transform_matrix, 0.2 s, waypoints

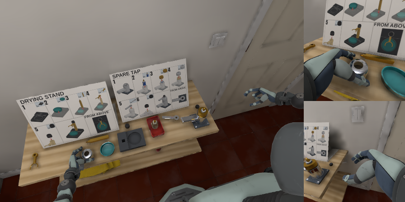R 460 -387 170, 13 76 -64, 99 -16 2, 50, tips 12 8 104, 20 70 106, 5 71 105, -8 34 55. L 468 494 27, 46 -60 -65, -79 -61 0, 80, tips 13 7 104, 20 -86 105, 5 -85 105, -8 -34 55. Base. Camera 109 218 909, 55 -13 -83, -28 -96 -3
right matrix: 0.090 0.987 0.135 0.460 0.633 -0.161 0.757 -0.387 0.769 0.017 -0.640 0.170; gripper: 0.050; thumb: 0.012 0.008 0.104; index: 0.020 0.070 0.106; middle: 0.005 0.071 0.105; ring: -0.008 0.034 0.055
left matrix: 0.393 -0.794 0.463 0.468 -0.518 -0.607 -0.602 0.494 0.759 -0.003 -0.651 0.027; gripper: 0.080; thumb: 0.013 0.007 0.104; index: 0.020 -0.086 0.105; middle: 0.005 -0.085 0.105; ring: -0.008 -0.034 0.055
base: 0.000 0.000 0.000

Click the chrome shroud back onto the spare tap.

right matrix: 0.090 0.987 0.135 0.460 0.633 -0.161 0.757 -0.387 0.769 0.017 -0.639 0.170; thumb: 0.013 0.007 0.105; index: 0.020 0.071 0.106; middle: 0.006 0.071 0.105
left matrix: 0.393 -0.794 0.465 0.468 -0.517 -0.608 -0.602 0.494 0.761 -0.004 -0.649 0.017; index: 0.020 -0.086 0.106
